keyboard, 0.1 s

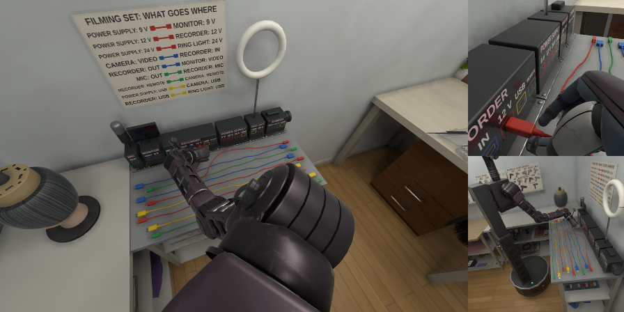R -148 639 525, -18 77 62, 95 -3 31, 7, tips 13 26 105, 13 53 105, 5 37 61, -8 34 53, -18 33 49. Base. Head -59 52. Camera 697, 0 79 61, 100 0 0

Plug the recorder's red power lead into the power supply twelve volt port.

> d1 s1 ring 0 0 2
